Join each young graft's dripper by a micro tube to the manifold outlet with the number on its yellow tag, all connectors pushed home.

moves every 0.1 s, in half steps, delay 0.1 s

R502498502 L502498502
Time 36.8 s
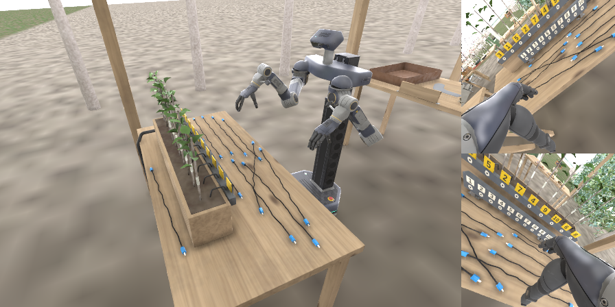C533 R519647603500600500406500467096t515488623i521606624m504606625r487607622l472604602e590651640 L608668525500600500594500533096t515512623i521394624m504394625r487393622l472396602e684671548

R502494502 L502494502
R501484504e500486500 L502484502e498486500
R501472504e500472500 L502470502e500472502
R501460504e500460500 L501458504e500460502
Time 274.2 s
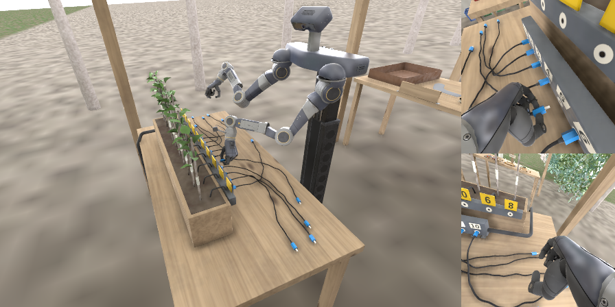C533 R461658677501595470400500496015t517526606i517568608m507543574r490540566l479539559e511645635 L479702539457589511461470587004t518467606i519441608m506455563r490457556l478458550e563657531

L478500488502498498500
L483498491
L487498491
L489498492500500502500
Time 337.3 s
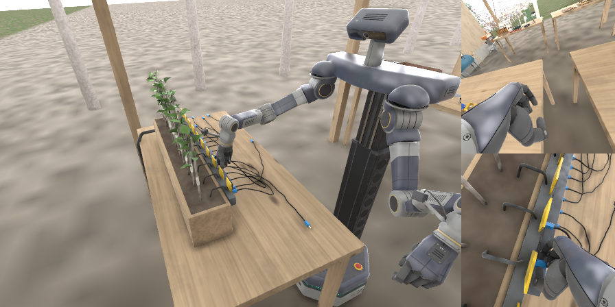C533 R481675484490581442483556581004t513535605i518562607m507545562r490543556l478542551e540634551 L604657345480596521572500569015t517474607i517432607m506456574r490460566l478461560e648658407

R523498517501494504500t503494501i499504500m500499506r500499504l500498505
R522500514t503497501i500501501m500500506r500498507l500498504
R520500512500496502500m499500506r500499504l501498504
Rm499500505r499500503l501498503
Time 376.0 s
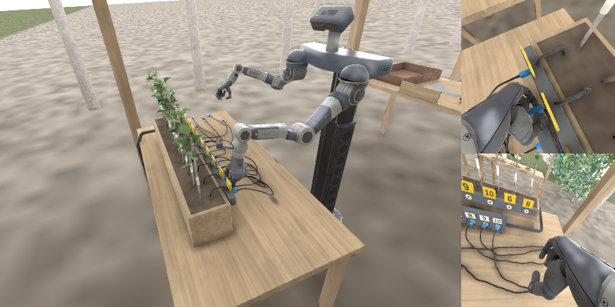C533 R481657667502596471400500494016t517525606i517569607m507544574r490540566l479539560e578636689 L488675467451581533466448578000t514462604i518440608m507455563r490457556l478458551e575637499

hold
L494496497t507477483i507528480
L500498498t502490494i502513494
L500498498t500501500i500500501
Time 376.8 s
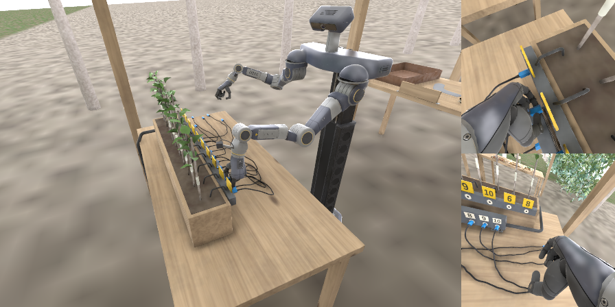C533 R480658667502596471400500494016t517525606i517569607m507544574r490540566l479539560e578636689 L489675468450581532465447577004t514466605i518437608m507455563r490457556l478458551e576640499

L525498507507492497500t503506501m500501506r500502506l501503503
L526498505505492497500t502504501i500499500m500499507r500502504l501502506
L522498504505492497500t502501500m500500506r500502507l501501504
L514498503505494497500m500500505l500500502
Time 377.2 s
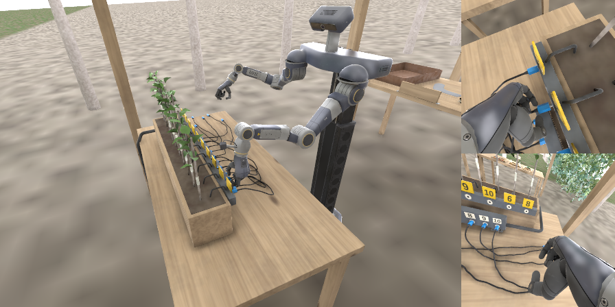C533 R480657667502596471400500494016t517525606i517569607m507544574r490540566l479539560e578636689 L494675469450580532458445572011t517471606i517434608m507455570r490459561l478460556e578642500

Li500501500m500501504r500501505l500500502
L502498498500500500500
hold
Lt500496500i500504500l501501503
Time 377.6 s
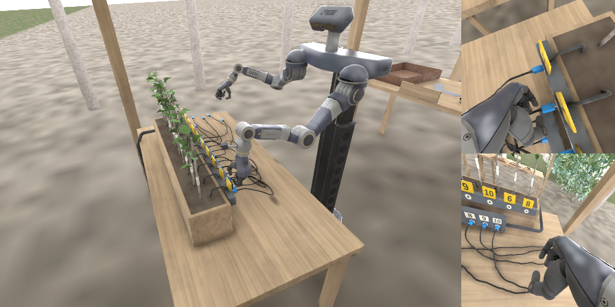C533 R480658667502596471400500494016t517525606i517569607m507544574r490540566l479539560e578636689 L494675469451581533457445572010t517471606i517435608m507457574r490460566l478460557e578642500

L504500499i500505500
Lt500496500
Lt500497500i500505500
Li500504500
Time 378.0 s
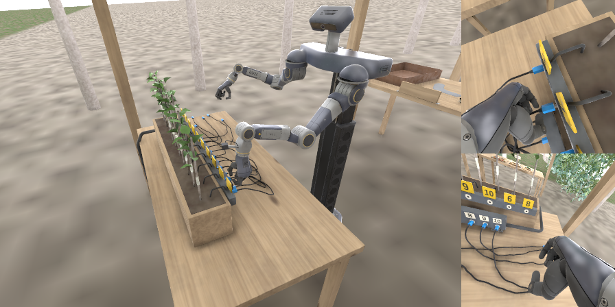C533 R480657667502596471400500494016t517525606i517569607m507544574r490540566l479539560e578636689 L494675469451581533457445572003t517466606i518441608m507457574r490460566l479461560e578642500

Lt500498500
Lt500498500i500502500
Lt500497500
Lt501499499i501503498l500500499
Lt501493496i502509495m500500498r500499498l500499498
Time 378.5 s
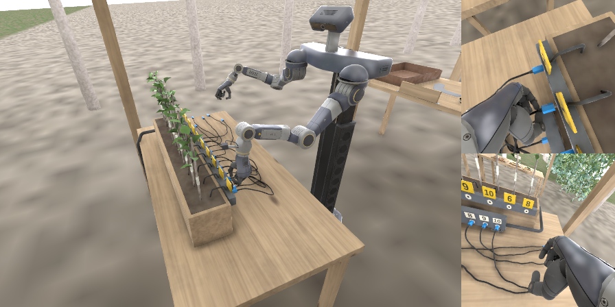C533 R480657667502596471400500494016t517525606i517569607m507544574r490540566l479539560e578636689 L494675469451581533457445572000t517463606i519444608m507457574r490460566l479461560e578642500

Lt500499499i500502499m499500500r499500500l500499500
L500500498t501494498i501505498m500500498r500500498l500499498
L497500495t501489495i501509495m500500497r500500497l500500497
L493496495t502490495l501500497
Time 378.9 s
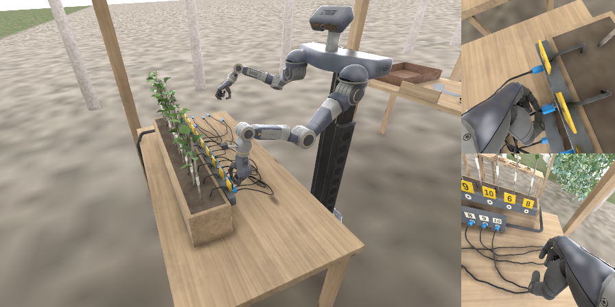C533 R480657667502596471400500494016t517525606i517569607m507544574r490540566l479539560e578636689 L494675469451581533457445572000t516463606i519445607m507456571r490460563l479460557e578642500

L489494494t502492496i502508496m500500497r500500497l501499498
L485492491t502494497i501506497m500500497r500500497l501499498
L482490490t503496498i501504498m500500497l500500498
L478488490t502497499i500504499m500500497r500500497l500500498
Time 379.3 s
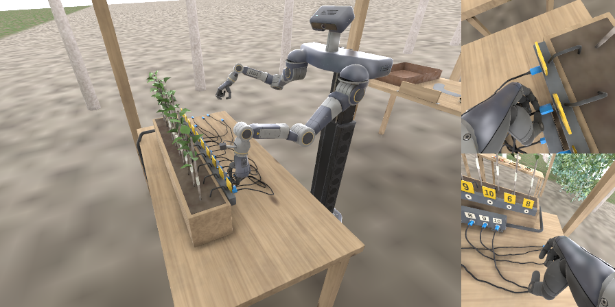C533 R480657667502596471400500494016t517525606i517569607m507544574r490540566l479539560e578636689 L492675468452581533457445571000t516463606i519445607m507456568r490460560l479460554e576638499

L475488491t502498499i500503499m500500497r500499498l500500498
L475490491m500499499l500499499
L479494492t502500500i501503499m500500501r499499501l500500501
Lm500500503l500500502
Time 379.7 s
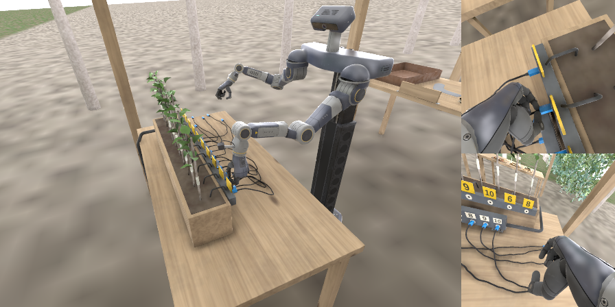C533 R481657667502596470400500494016t517525606i517569607m507544574r490540566l479539560e578636689 L491674468452581533456445571000t516462605i518444608m507456566r490459559l479459553e574636499

L477494492r500500503l500501502
Lm500500503l500501502
Lr500500502l501501502
Lm500500502r500500502
hold
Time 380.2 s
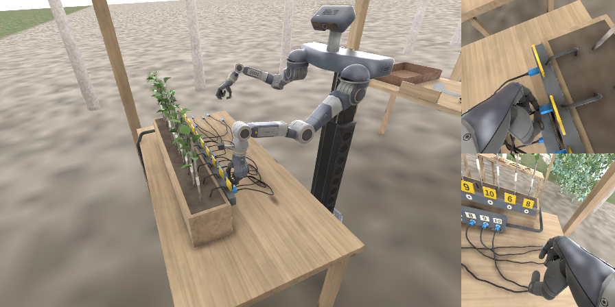C533 R481657667502596470400500494016t517525606i517569607m507544574r490540566l479539560e578636689 L491674468452581533456445571000t516462605i518443608m507456570r490459562l479461556e574635499

L479494492i501503499l500500501
L491496496t501504501i500499500m500500502r500500501l500500501
L504496499t501509502i499493500r500500502l500500502
L513486496t501513502i499489499m500500502
